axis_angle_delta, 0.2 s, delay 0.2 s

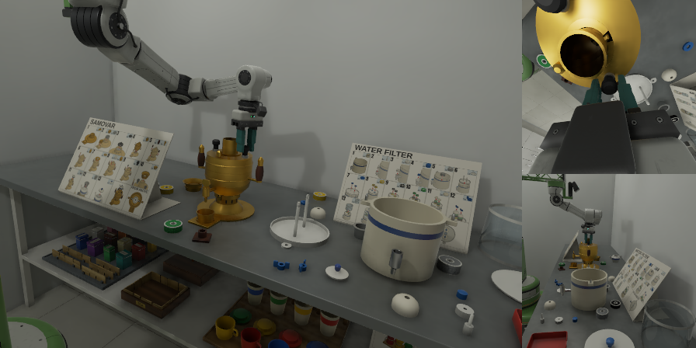R 616 -311 242, 0 0 -100, 93 -37 0, 32. Base. Camera -313 -831 469, 86 42 -28, 46 -88 9

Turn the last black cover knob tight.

position: 0.0 0.0 0.0; rotation: 0.00 0.08 -1.00 0.1; gripper: 0.0
base: 0.0 0.0 0.0
